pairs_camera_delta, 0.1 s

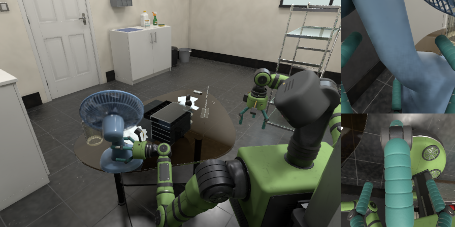R 385 47 1016, 0 87 48, 99 -5 9, 102. L -256 161 991, -99 -5 10, 10 -71 69, 102. Camera 750, 0 -88 -48

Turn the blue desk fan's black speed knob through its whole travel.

R: position x=+3 y=+1 z=+1 rotation rx=-0.1 ry=+0.1 rz=-0.2 | L: position x=-3 y=+0 z=+0 rotation rx=+0.0 ry=+0.2 rz=+0.0
